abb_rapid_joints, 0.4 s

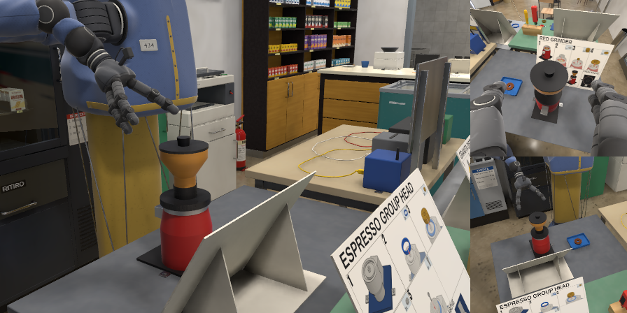R joints 109 92 -106 139 -47 -19 -159, 643 -399 377, 71 27 -64, 34 -94 -2, 152, tips 0 -92 177, 15 90 178, -15 91 178. Torso joints 734. Base. Camera 1567 -1038 588, -68 68 -28, 71 71 0
MoveAbsJ [109.4,92.0,-106.0,139.1,-46.7,-18.5,-159.3], vmax, fine, tool0;
g_MoveTo 152.3;
Set_thumb [0.0,-92.3,176.6];
Set_index [15.2,90.4,178.2];
Set_middle [-15.2,90.7,177.7];
Set_torso [733.7];
Set_base [0.0,0.0,0.0];

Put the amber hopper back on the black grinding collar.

MoveAbsJ [111.1,93.4,-102.5,140.3,-51.3,-15.5,-156.8], vmax, fine, tool0;
Set_thumb [0.0,-92.2,176.6];
Set_index [15.2,90.3,178.2];
Set_middle [-15.2,90.4,177.6];
